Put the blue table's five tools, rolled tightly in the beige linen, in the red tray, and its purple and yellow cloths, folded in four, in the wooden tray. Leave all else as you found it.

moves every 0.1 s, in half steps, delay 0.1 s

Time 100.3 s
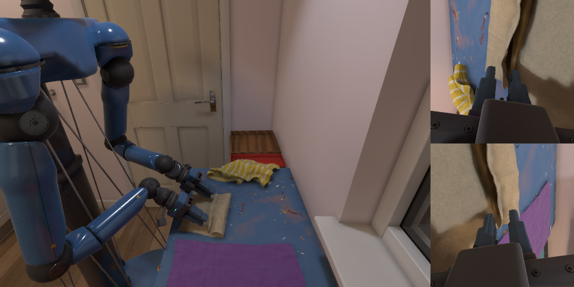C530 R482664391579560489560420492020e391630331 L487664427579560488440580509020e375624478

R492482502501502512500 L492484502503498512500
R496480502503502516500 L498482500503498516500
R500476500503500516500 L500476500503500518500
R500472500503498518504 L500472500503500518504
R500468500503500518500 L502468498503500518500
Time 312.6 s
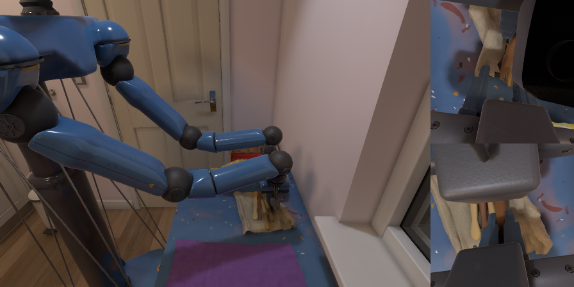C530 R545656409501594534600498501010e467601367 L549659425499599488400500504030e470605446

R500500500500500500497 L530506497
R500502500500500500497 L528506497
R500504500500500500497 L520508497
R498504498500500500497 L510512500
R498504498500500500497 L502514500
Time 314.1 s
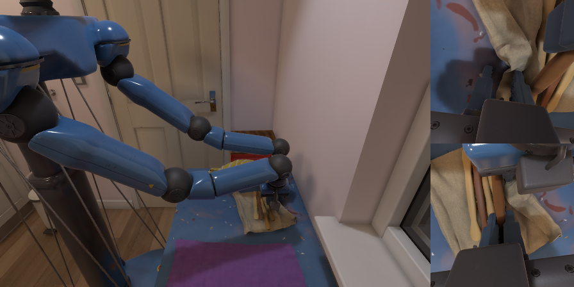C530 R545660408501594534600498501010e467601367 L555672425499599488400499504027e478595444

L500506500
R500498500500500500497 L498506500
R500498500500500500497 L498506500
hold
R500500500500500500497
R500500500500500500497 L498506500500500500496
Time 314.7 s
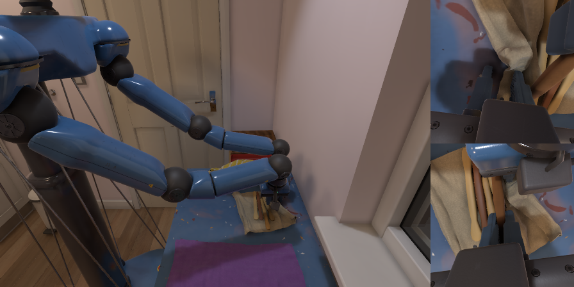C530 R545659408501594534600498500010e467601367 L555673424499599488400500504027e479595444

R500500500500500500497
R500500500500500500497
R502500500500500500497
R502500500500500500497
hold
R500500500500500500497 L498506500498500498495
hold
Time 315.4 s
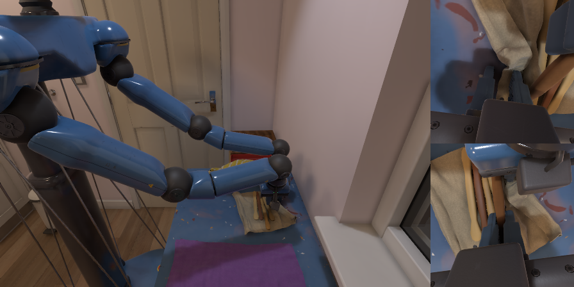C530 R545659408502594534600498500010e467601367 L555673424499599488400500504019e478596445

R500500500500500500497 L498506500500500500500
R500500500500500500497
R500500500500498500497 L500506500
R500500500500498500497
R502500502500500500497 L498506500500500500495
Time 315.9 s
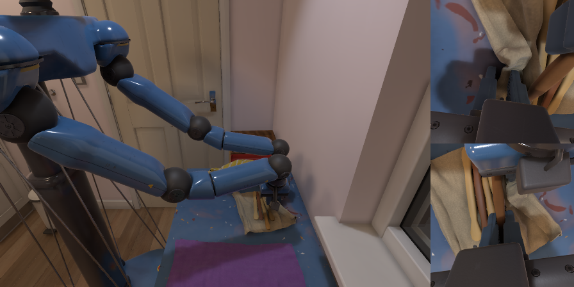C530 R545659408502594534600498501010e467602367 L555673424499599488400500504019e479595444

R502500502500500500497
hold
R500500500500500500497
R500500500500500500497
R500500500500500500497
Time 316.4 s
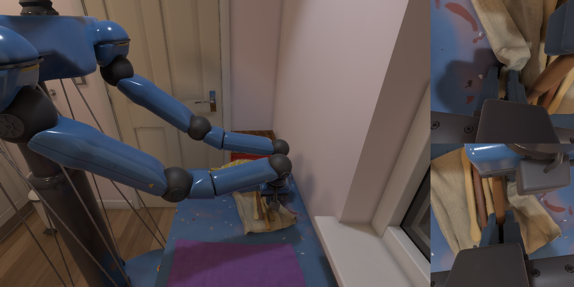C530 R545659408502594534600498501010e467601367 L555673424499599488400500504014e479595444

R500500500500500500497 L500506500500500500495
R500500500500500500497
hold
R500500500500500500497
R500500500500500500497 L498506500500500500497
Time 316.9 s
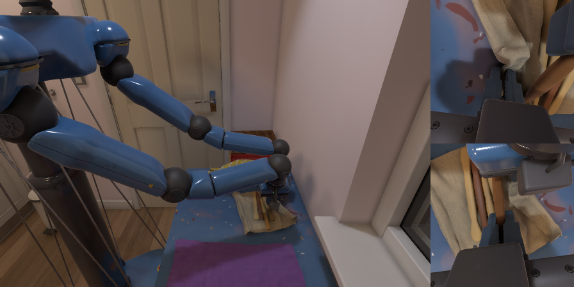C530 R545659408502594534600498501010e467602367 L555673424499599488400500504008e479595444

hold
R502500500502500502497 L498506500500500500504
R502500500502500502497 L498506500500500500497
R500500500500500500497
R500500500500500500497
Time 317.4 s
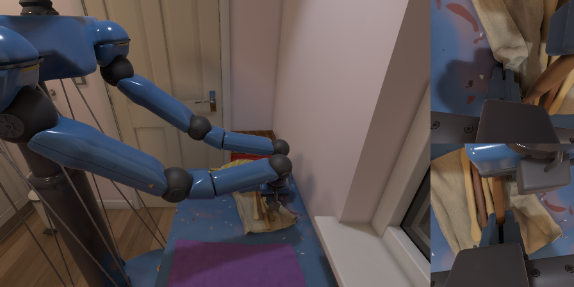C530 R545659408501594534600498500010e467602367 L555673424500599488400500504003e479595444

R500500500500500500497 L498506502498500500504
R500500500500500500497
R500500502500500500497 L496506500500500500504
R500500502500500500497
hold
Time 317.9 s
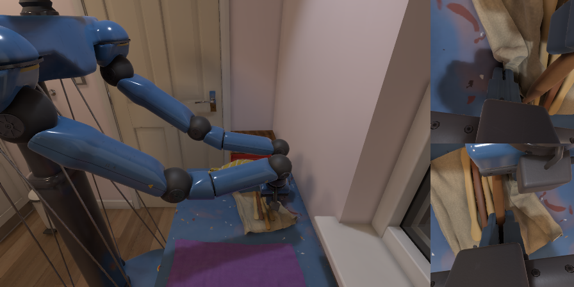C530 R545659408502594534600498500010e467602367 L555673424500599488400501504002e478596445

R500500500500500500497
R500500500500500500497
R500500500500498500497
R500500500500498500497
hold
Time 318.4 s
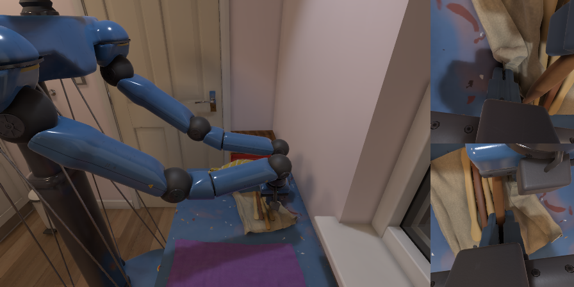C530 R545659408502594534600498501010e467602367 L555673424500599488400501504002e478596445

R500500500500500500497
R500500500500500500497
R500500500500500500497
R500500500500500500497
R502500500500500500497
R502500500500500500497
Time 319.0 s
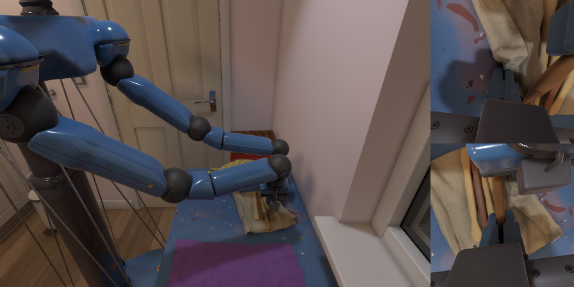C530 R545659408502594534600498501010e467602367 L555672424500599488400501504002e478596445

R500500500
R500500500500500500497
R500498496500500500497
R500496490500500500497
R499494486
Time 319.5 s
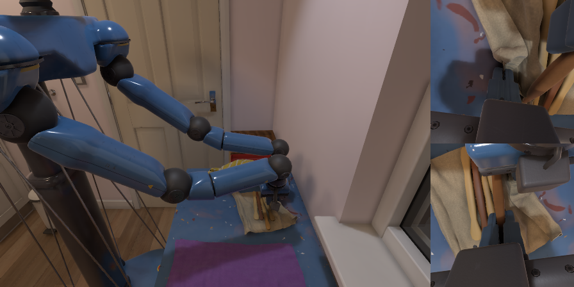C530 R545659407502594534600498501010e467602366 L555673424500599488400501504002e478596445

R499492486
R499492486
R499492486
R499492486
R499494486500500502500
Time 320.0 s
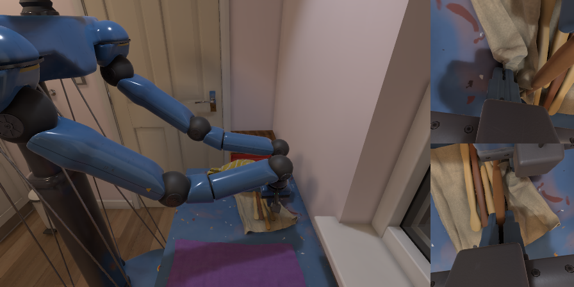C530 R545657403502594534600497500010e466604364 L555673424500599488400501504002e478596445

R499492486
R499492486
R497494486
R497494486
R499494486
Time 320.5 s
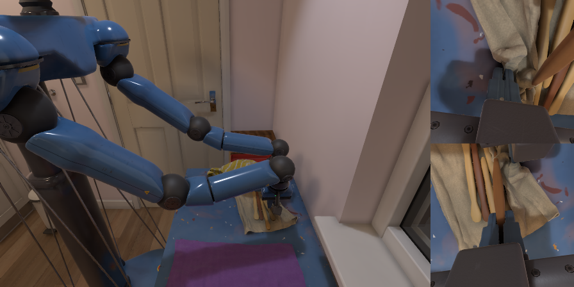C530 R544655399502594534600498500010e466604362 L555673424500599488400501504002e478596445

R501494486
R499494488
R499494488
R500496490
hold
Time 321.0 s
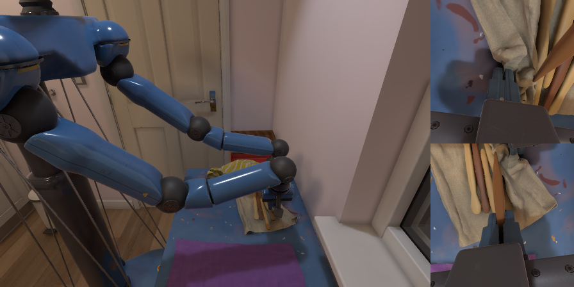C530 R544654396502594534600498500010e465605361 L555673424500599488400501504002e478596445

hold
hold
R502494492
R501488482
R499486480
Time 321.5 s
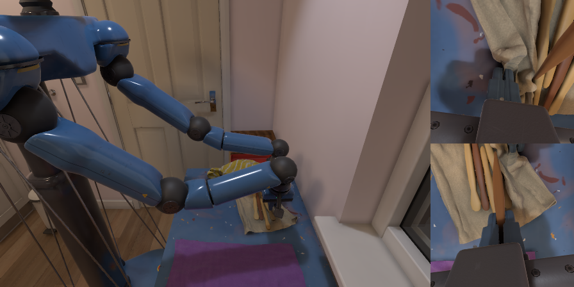C530 R544652394502594534600498500010e465605360 L555673424500599488400501504002e478596445

R499488482
R499492484
R499494486
R500496492
R498498494498500500500
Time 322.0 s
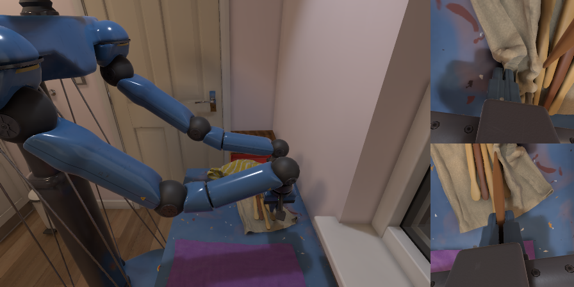C530 R544650390502594534600498500010e465606358 L555673424500599488400501504002e478596445

R494500494488500501500
R490504494478500501500
R484506497474500501500
R476506497472500501500
R470506497472500501500
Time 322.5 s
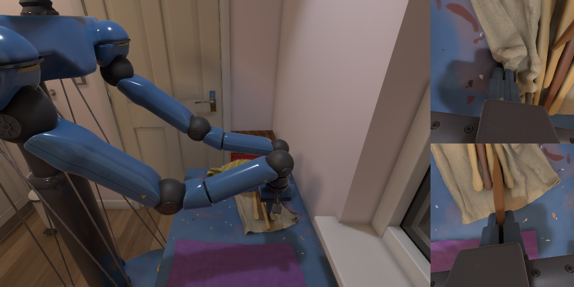C530 R540651388501599515600499501010e463607362 L555673424500599488400501504002e478596445

R466508497472500501500
R460512498472500503497
R462512500476500503497
R478508501486500501500
R490508500492498502500
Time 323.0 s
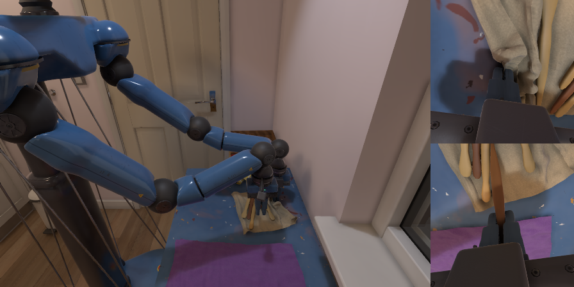C530 R531653388501600494600499500009e457611367 L555672424500599488400501504002e478596445

hold
R500506500498498502497
hold
hold
R500494500502498502500
R500484498506498502500
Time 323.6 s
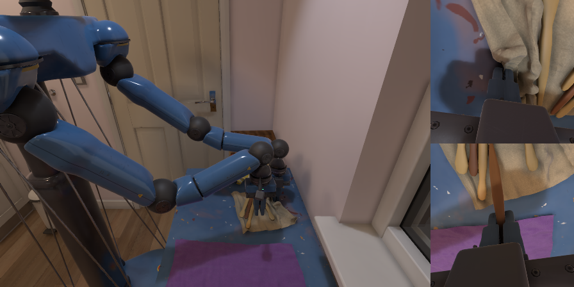C530 R531653388501600493600499501009e456611367 L555673424500599488400501504002e478596445

R502478496508498502500
R502482494508498502500
R504488498510498500500
R504492500512498499500
R506498504520498497500
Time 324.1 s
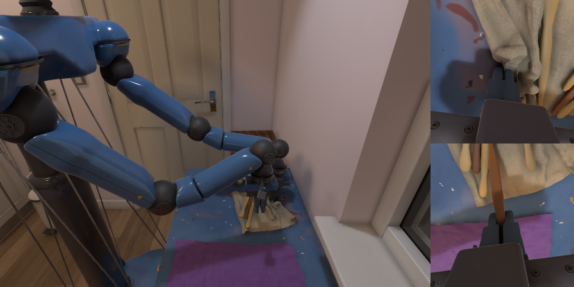C530 R531648387500600502600500503009e457611364 L555673424500599488400501504002e478596445

R506504508530498497500
R506508510536496496500
R510508510538496494500
R512514507536498494500
R512518507536496494500
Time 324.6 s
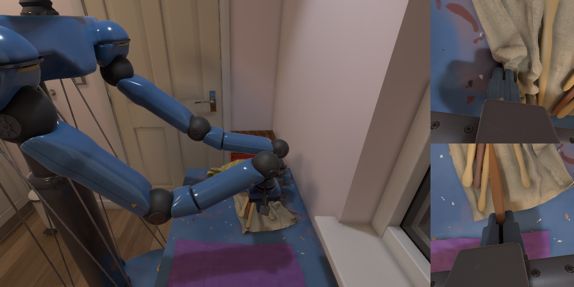C530 R533650389504595532600494505009e454614357 L555673424500599488400501504002e478596445

R514522509536496494500
R512524507534498495500
R508516504520498497500
R504506500506500500500
hold
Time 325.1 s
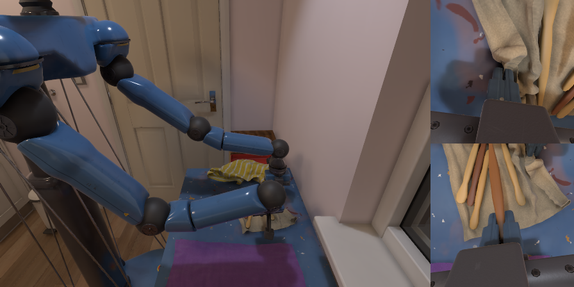C530 R536655391506583556599489506009e453616352 L555673424500599488400501504002e478596445

L498506502
R500502502
R504516504502500500500
R510530506
R512534505502500500500
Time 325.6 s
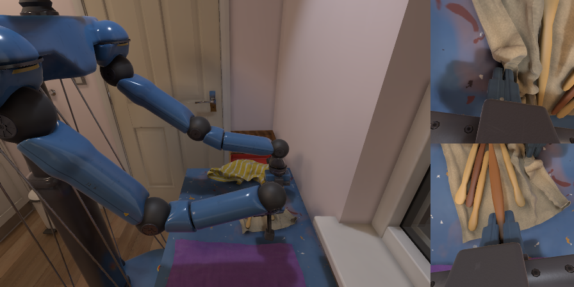C530 R537658391506582556599489505009e454615352 L555673424500599488400501504002e478596445

R510532506502500500500
R510528504502502500500
R508524504502502500500
R506522502
R504520502502500500500
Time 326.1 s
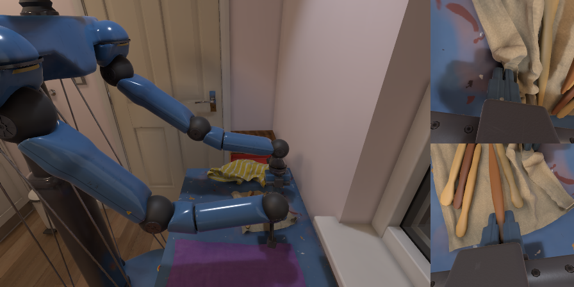C530 R539665392506581558599489504009e456614353 L555673424500599488400501504002e478596445

R502516502
R502514500
R500512500
R500512500
R500510500
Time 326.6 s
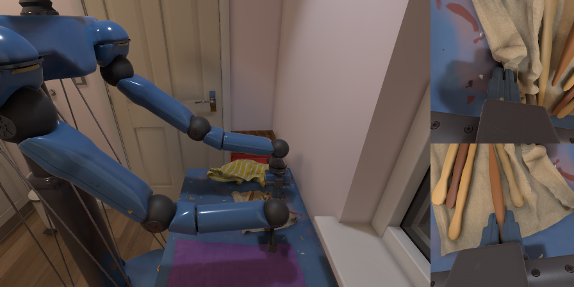C530 R539669393506581559599489504009e457613353 L555673424500599488400501504002e478596445

R502504500500500502505
hold
R500500500500502500513
hold
hold
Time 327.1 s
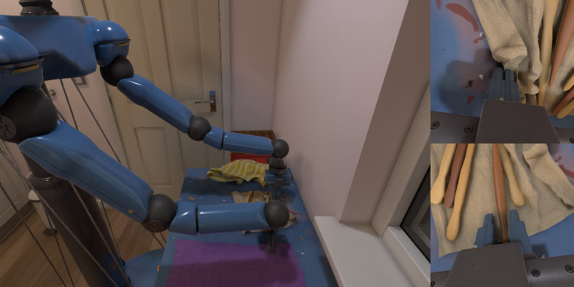C530 R539670392506581559599490503022e457613352 L555673424500599488400501504002e478596445

R500494498
R500486494
R500476492
R500470490500500500503
R498472490
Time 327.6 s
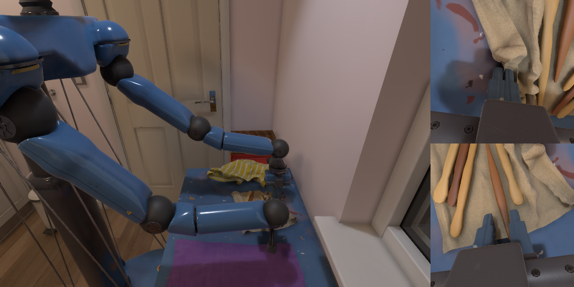C530 R539666391506581559599490503022e456614352 L555673424500599488400501504002e478596445

R498476494
R494484502498500498496
R488490511496500496493
R479494521496502496500
R473494529496502496500
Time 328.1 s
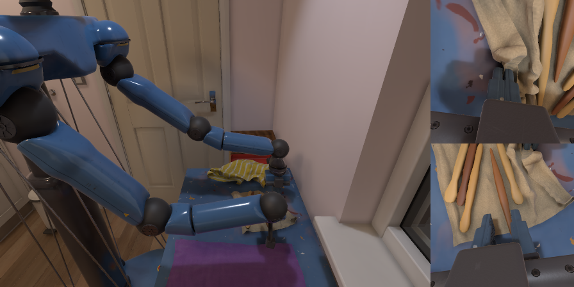C530 R536661392509582557599487503025e451617353 L555673424500599488400501504002e478596445

R468494537496502496500
R464496542496502494495
R464498544496502494500
R466498544494502496497
R470498541494502496500
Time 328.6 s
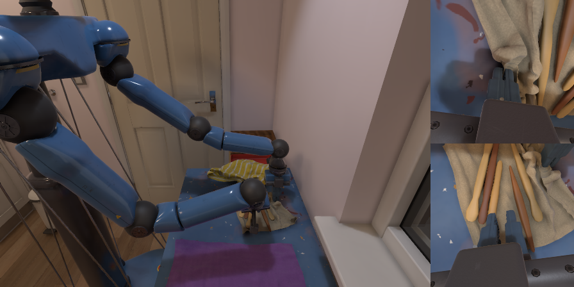C530 R527660402514584553599483501010e441622357 L555673424500599488400501504002e478596445

R474500539496502496500
R479500535
R485502533
R487506531
R487508531500500500497
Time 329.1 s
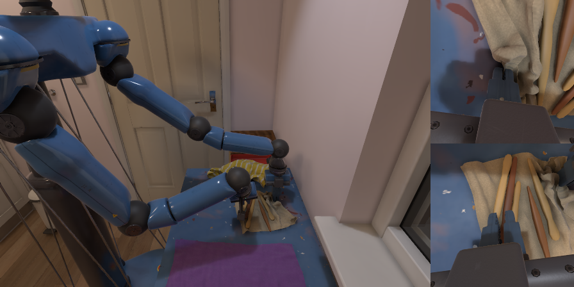C530 R521660412516585550598481501010e436624360 L555673424500599488400501504002e478596445

R487510531
R487512531
R489514530
R493516530500500500497
R495516528
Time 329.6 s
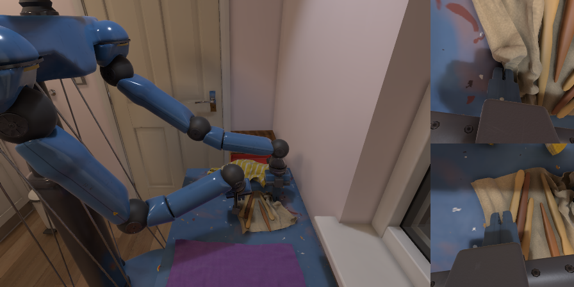C530 R517664422516585550598481501000e435624362 L555673424500599488400501504002e478596445

R497516526
R499510516
hold
hold
hold
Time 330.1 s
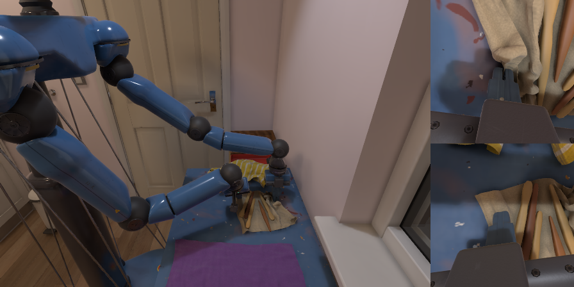C530 R517666425516585550598481501000e435624363 L555673424500599488400501504002e478596445

R500508506
R500518510
R500518510
R500516506
R500512504 L498502504
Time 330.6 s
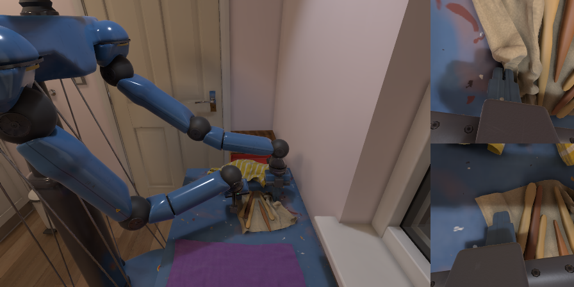C530 R517670427516585550598481501000e435624364 L555673424500599487400501504002e478596445

R500512502 L496498508
R500508500 L496494510
R500504500 L498490510
R498504498 L496490508
R496504498 L498492506
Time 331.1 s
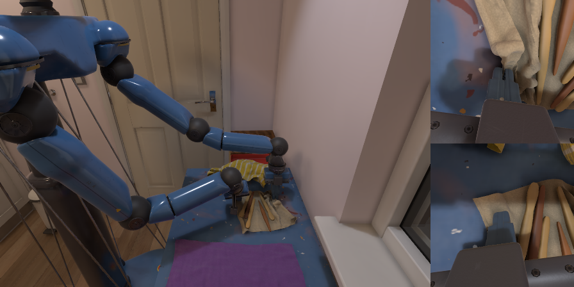C530 R517671427516585550598481501000e435624364 L554671427500599488400500504002e476598446

R492504500 L498496504
R490504500 L498496504
R486504499 L498498504
R482504499 L498500504
R478504499 L496500502
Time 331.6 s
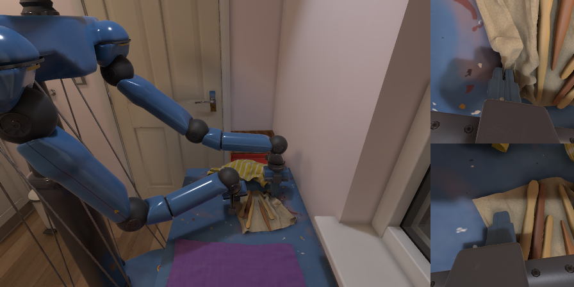C530 R514671427517585550598480500000e432625363 L554670428500599488400500504002e476599447

R476504499 L496500502
R472504499 L494500502
R470504501
R468504501 L496500500
R466504499 L496500502
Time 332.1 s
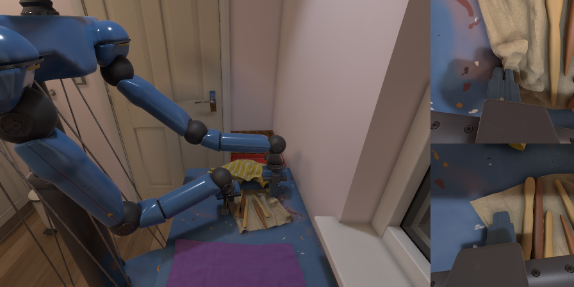C530 R507671427517585550598480500000e427627361 L552670428500599488400500504002e474601447

R464504498 L494500502
R462504500 L494500500
R460504500 L494500500
R460504500 L496498500
R472504499 L498498502
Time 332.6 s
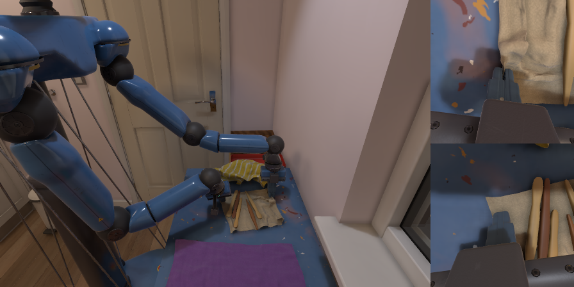C530 R497671427517585550598480500000e419629358 L551670429499599488400500504002e472603447

L496500502
L496502500
L494502500
hold
hold
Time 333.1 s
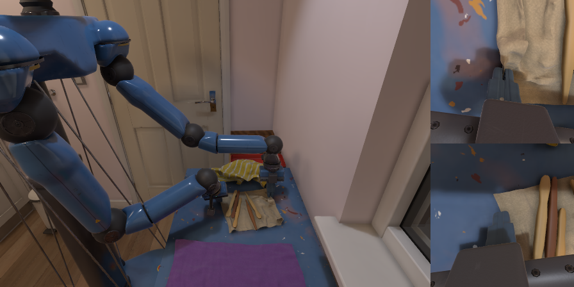C530 R496671427516585550598481501000e418629358 L550671429500599488400500504002e471605447

L500500500
hold
R500500500500500500507 L500500500500500500510
R500490500 L500500500500500500507
R500478498500500500510 L500500500500500500514
R502474498
R502476496498500502510 L500498500500500500516
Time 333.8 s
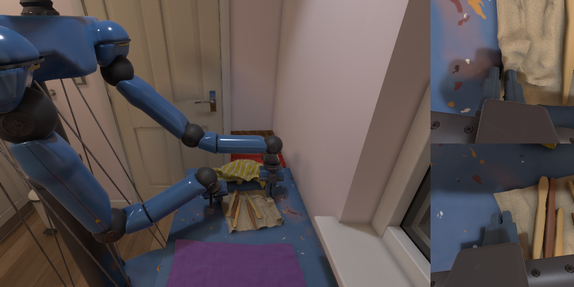C530 R496668427517585550598481501010e418629358 L550671429500599488400500504009e471605447

R504480492488506505500
R507486486478510507510
R509488480474512509500 L500492500
R511490476474514509510 L500484502
R513490469474514509500 L498476502
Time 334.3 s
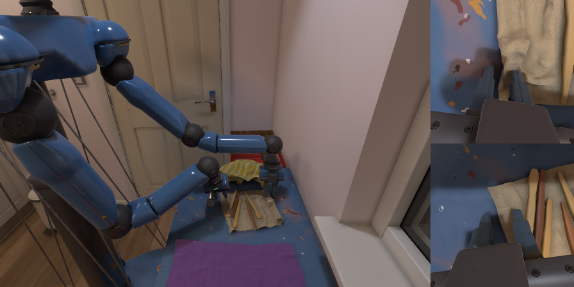C530 R498664423515593535599486495037e424628362 L550669429500599488400500504024e471605447

R514490463472512509510 L498468502500500500503
R518490459472512509500 L500466504
R520492457474512509510 L500470506
R522496453474512509500 L494478508504496502500
R522498453474512509500 L485484513510490502500
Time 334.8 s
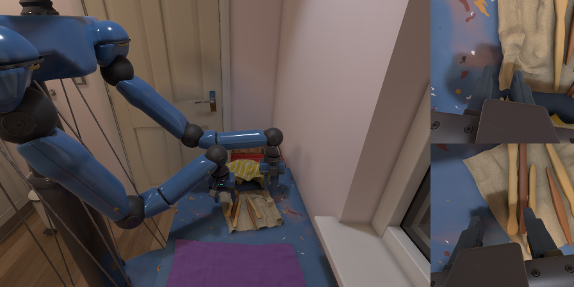C530 R503662412509599509599493486060e433624367 L549661430500599488400500504027e470605448

R513498471484508507500 L473486519512488499500
R504498490 L463486524510488500500
L455488528510488502500
L455490528510488502500
L473494517
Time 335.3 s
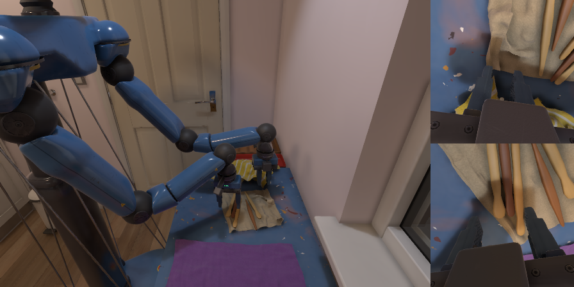C530 R506661406505600499598495482060e436623368 L540658436500600498400500492027e461613449

L492500506
hold
L500500498
R500500498500500500497 L496500496
R507504482500502502500 L481506489500496500500
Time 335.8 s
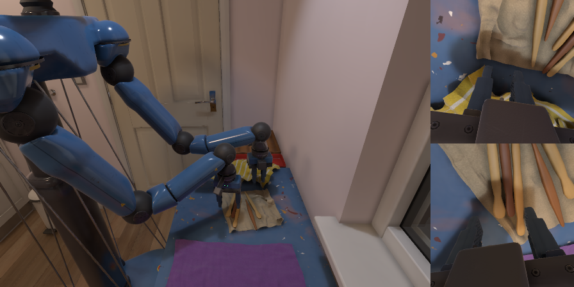C530 R506662406505600499598495482060e436623368 L538658438500600500400500491027e460614449

R516510463500504502500 L469514479500492500500
R520512459500506504500 L465518476500490500500
R518512463500506504500 L467518477500490500497
R513512473500506504497 L471520481500492500500
R507516484500506504500 L475518483500492500500
